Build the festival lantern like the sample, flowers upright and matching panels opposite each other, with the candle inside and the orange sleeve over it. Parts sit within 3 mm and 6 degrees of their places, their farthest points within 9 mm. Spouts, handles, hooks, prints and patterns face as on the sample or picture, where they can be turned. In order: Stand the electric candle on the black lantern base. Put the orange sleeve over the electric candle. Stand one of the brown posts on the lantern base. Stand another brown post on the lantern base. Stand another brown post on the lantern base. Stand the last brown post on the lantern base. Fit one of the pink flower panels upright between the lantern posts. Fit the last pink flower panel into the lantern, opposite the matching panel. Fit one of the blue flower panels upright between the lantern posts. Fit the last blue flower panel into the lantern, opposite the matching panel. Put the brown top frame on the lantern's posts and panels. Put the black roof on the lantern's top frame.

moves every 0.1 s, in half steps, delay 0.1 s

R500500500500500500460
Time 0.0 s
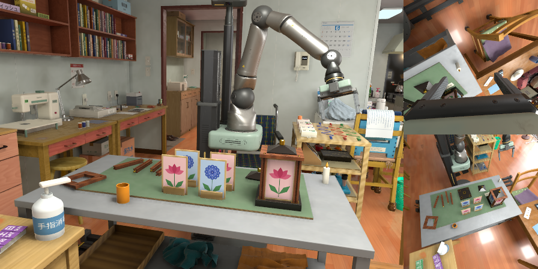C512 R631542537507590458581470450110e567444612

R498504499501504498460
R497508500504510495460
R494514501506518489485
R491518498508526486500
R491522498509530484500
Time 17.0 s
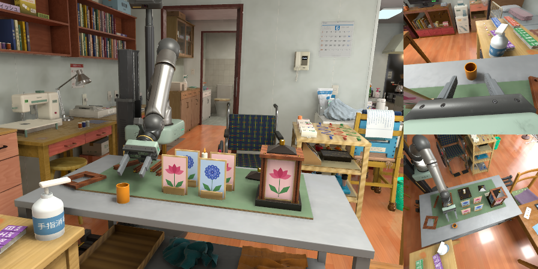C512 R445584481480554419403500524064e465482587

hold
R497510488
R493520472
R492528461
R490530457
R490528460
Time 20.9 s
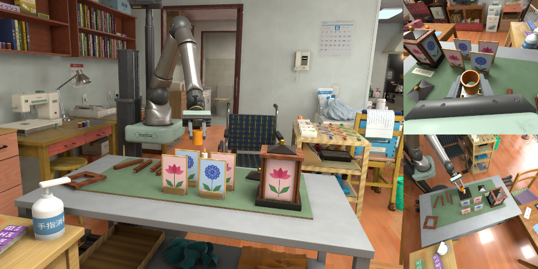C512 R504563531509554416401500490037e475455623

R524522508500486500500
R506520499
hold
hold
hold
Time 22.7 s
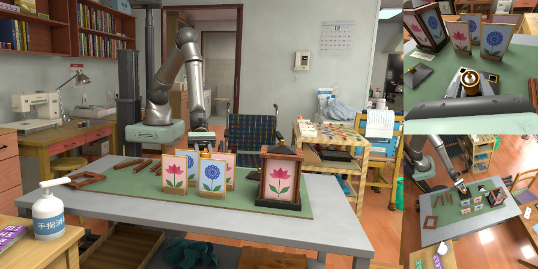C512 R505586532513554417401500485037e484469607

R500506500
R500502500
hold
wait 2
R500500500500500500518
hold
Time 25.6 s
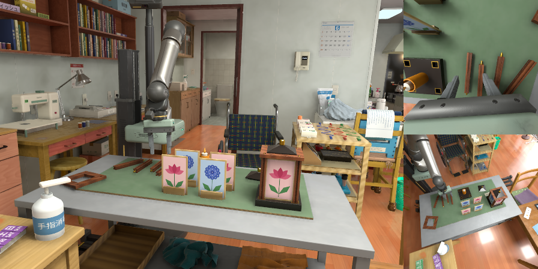C512 R459582537507600498401507516055e468465604

R448500496537510498500
R448500496534508498500
R449498494534508498500
R454496495534508498500
R462498497526506499500
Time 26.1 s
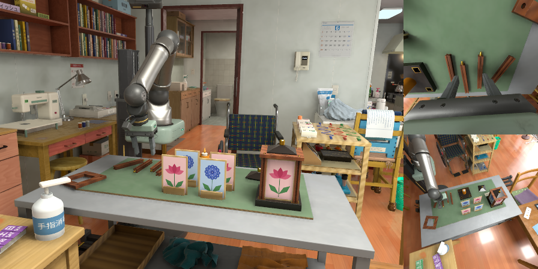C512 R444581536510594534403501526055e461478589

R476498499516504499500
R490500500508502499500
hold
hold
R500500500
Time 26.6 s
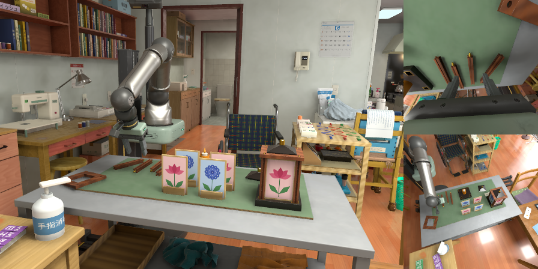C512 R440581536512591541404500528055e459482585

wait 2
R501512506500500500476
R502528511
R504542515
R505548516
R503544512
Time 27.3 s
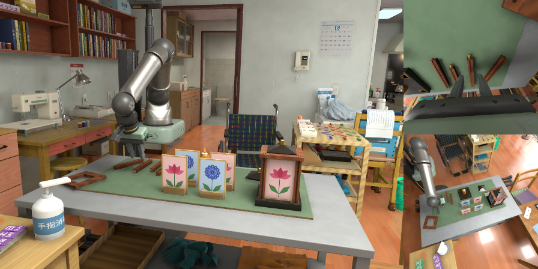C512 R441590539512591541404500528031e459484584

R501538508
R502532504
R503526502
R500516503
hold
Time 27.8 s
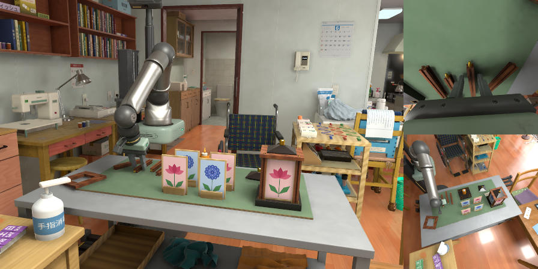C512 R441597540512591541404500528031e460488582

hold
hold
hold
R500500500500500500469
hold
hold
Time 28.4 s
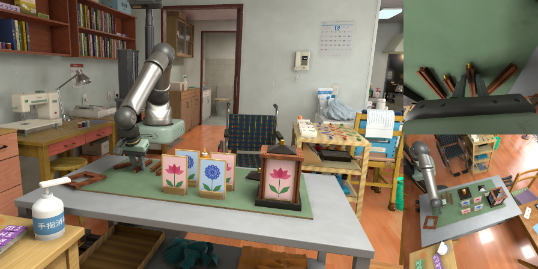C512 R441598540512591541404500528015e460488582

hold
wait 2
R500484497493500502500
R502466494485500504500
R511450486478500506500
R524442475472500507500
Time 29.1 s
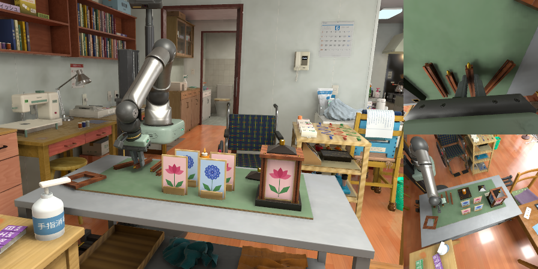C512 R442591538509595531404500528015e462480587

R537442468468500509500
R544444461467500510500
R550448460467498510500
R552452461466498509500
R553456462466500509500
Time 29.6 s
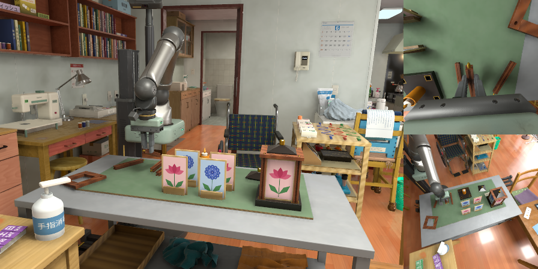C512 R454576528500600500404500527015e470467602

R555458464466500509500
R557462468466498509500
R558468469466498509500
R560478473466500509500
R564484475466500509500
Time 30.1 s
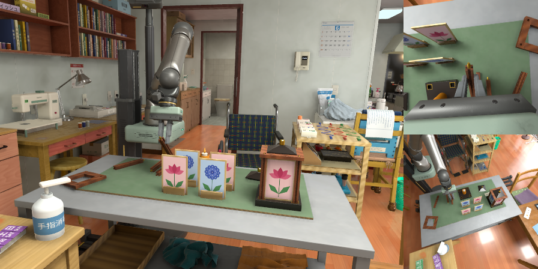C512 R470567519492594467403501526015e481462614

R566490482466500509500
R567496488466500512500
R568498493466500512500
R568496496466498509500
R567494500466498509500
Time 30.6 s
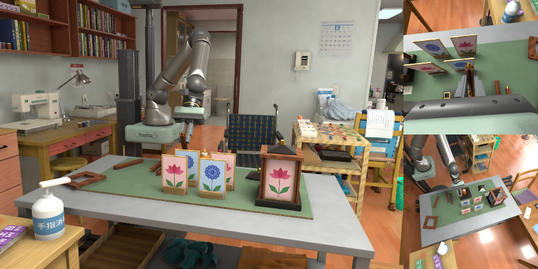C512 R489565516484578439403500525015e501469627

R566494505466500509500
R568494509464500511500
R566494512464500511500
R564496515466500509500
R558500513468500509500
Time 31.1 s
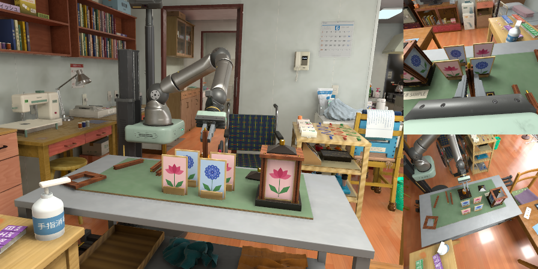C512 R508563519479552417403500525015e528493648

R538514509481498506500
R516528505490498503500
R502522501497500500500
hold
hold
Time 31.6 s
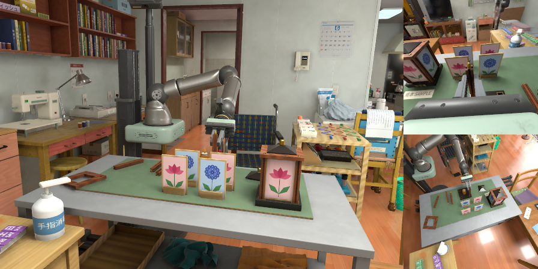C512 R513567520478543412403500524015e534508655

hold
hold
R500504500
R500510500
R500514500
R500516500
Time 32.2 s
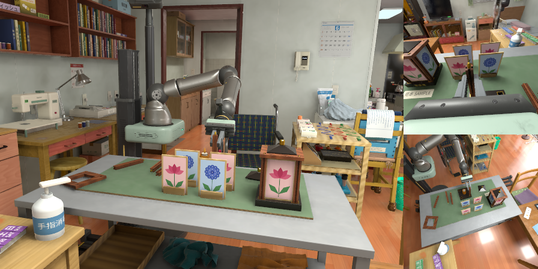C512 R513569520478543412403500524015e535509655

R500522500
R500528500
R498530499
R498526499
R498512499
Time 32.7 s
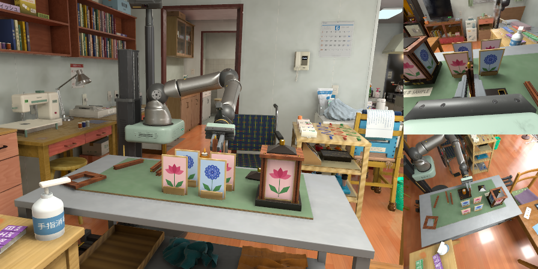C512 R513572520478542412403500524015e535512655

R498504499
hold
hold
R500502500
hold
hold
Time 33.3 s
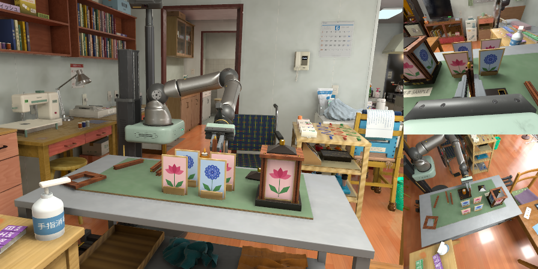C512 R513572520478543412403500524015e535511654

R500502500502500501515
hold
hold
R500500500
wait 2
R504490515
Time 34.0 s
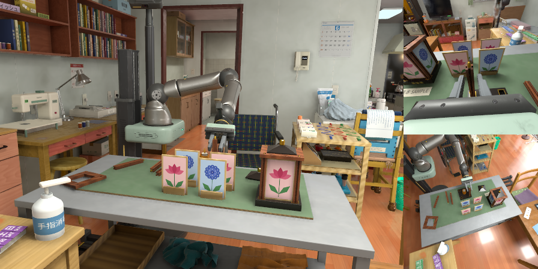C512 R513572520478543413403499524030e535511654

R506480532501502498500
R501474556504502498500
R488478569506502499500
R460498567506502499500
R431524558506502499500
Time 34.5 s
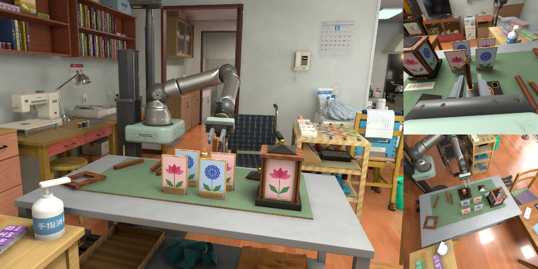C512 R512567533477546414403500525030e533502666

R418536553507504498500
R416538555507504498500
R415538554507504498500
R418538553510504497500
R419538552510504497500
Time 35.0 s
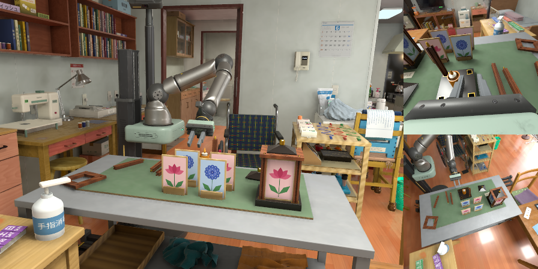C512 R489577548476552418404500528030e527489662

R424534548510502497500
R441526538507502498500
R461518526504502498500
R482510514503502500500
hold
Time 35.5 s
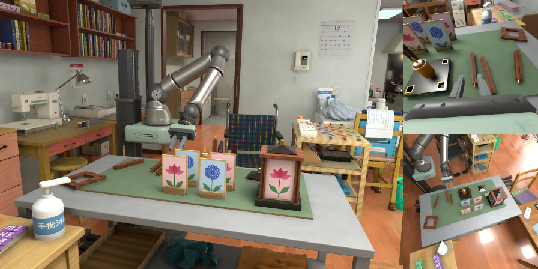C512 R473584559475557422405500530030e523483653

hold
hold
hold
R497508488
R491518476
R486526465
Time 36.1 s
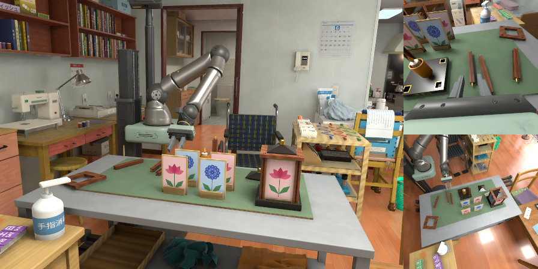C512 R472586557475557422405500531030e523485649

R486530462
R490534470
R493534482
R498530489
R498524493
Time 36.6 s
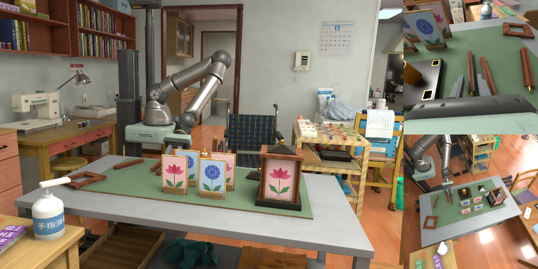C512 R469594549475557422405500531030e525493638

R498514496
hold
hold
hold
hold
R500500500500500500470
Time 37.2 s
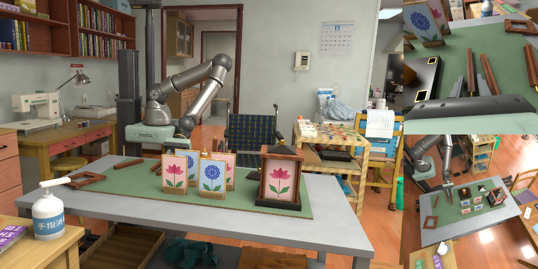C512 R469597549475557422405500531030e525494636

hold
hold
hold
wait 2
R502492501504504495500
R500484503506508489500
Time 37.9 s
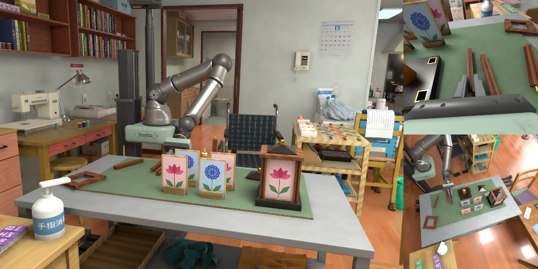C512 R469596549475559423405501532015e524492636

R500476503509512484500
R502470504510516480500
R510464507512518477500
R520462513514520475500
R529460514515520474500
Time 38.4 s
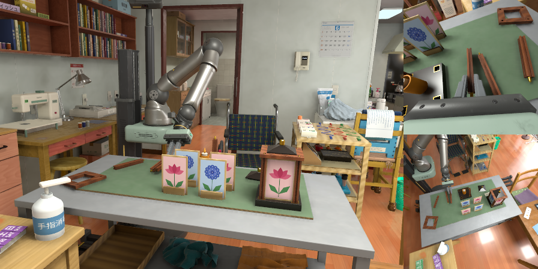C512 R472588551477571433413515547015e510472637

R535460516515520474500
R538460516515522474500
R541462516515522474500
R540466513515520474500
R539468512515520474500
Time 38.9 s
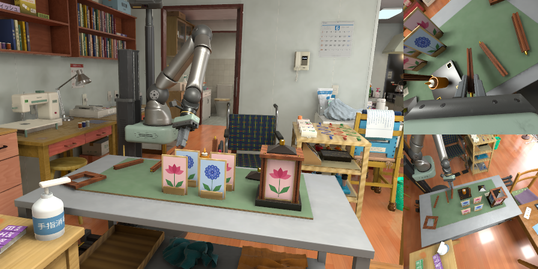C512 R482577555485584449430527566015e498459644

R540468510516520472500
R541470508516522472500
R542474507515522474500
R544476505515520474500
R543478502515520474500
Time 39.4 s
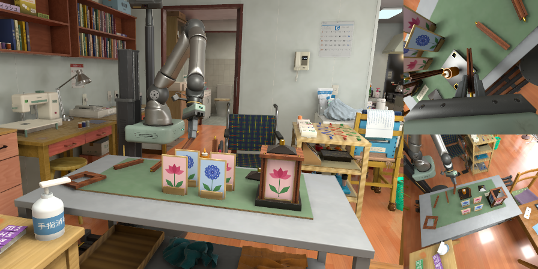C512 R494569557499593464453532582015e489453645

R546482499515520474500
R548486499513522472500
R546486495513522472500
R545488494516520472500
R544490491516520472500
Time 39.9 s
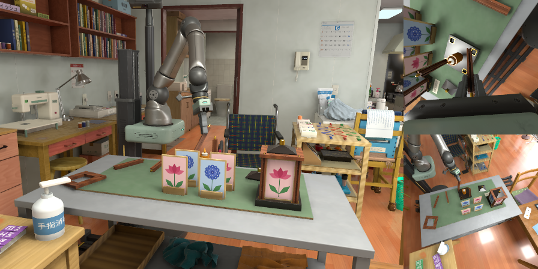C512 R507565557518595476479528594015e485452641

R542492487513520472500
R539492484513520472500
R534490478515522474500
R530490473515522474500
R522494464516520472500
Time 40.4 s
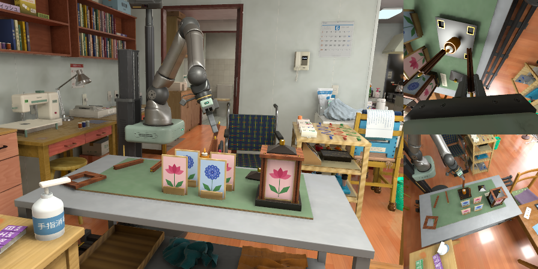C512 R517562551538591483505516599015e485454633

R510498457513520472500
R502506464511518476500
R501516478510514480500
R500520490508512486500
R501518498506508489500
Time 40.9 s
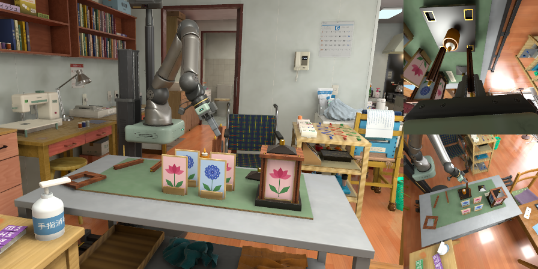C512 R518565544553583486523502597015e484459622

R500510503502504494500
hold
R500500500
hold
hold
hold
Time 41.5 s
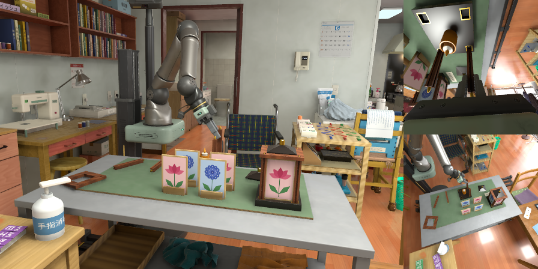C512 R518566544555582486525501597015e483459621

R500504500
R500508500
R500512500
R500512500
R500514500
R500518500
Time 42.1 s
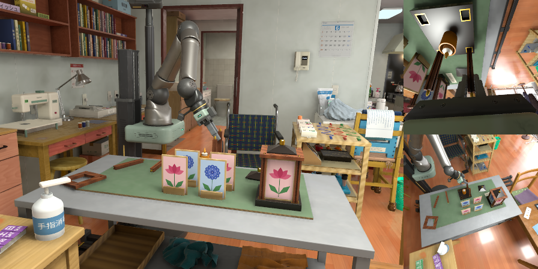C512 R518568544555582485524501597015e484460620

R502524501
R502528501
R502526501
R502520501
R502514501
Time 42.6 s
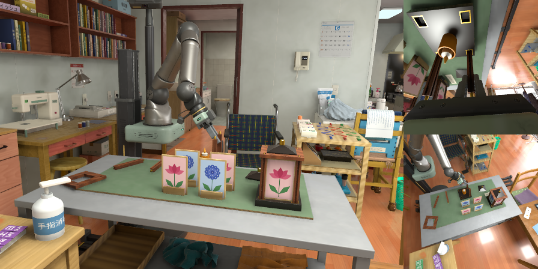C512 R518571544556581485524501597015e484462618

R502506501
R502504501
hold
hold
R502504501502500501500
hold
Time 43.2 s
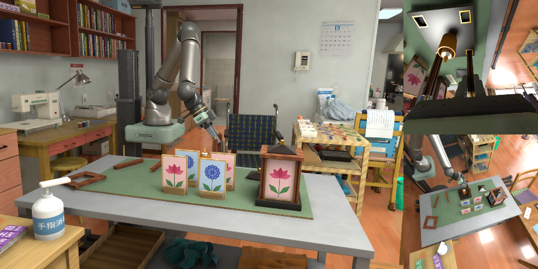C512 R518571544556582485525501597015e484461619

hold
R500500500500500500500
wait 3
R500500500500500500515
hold
hold
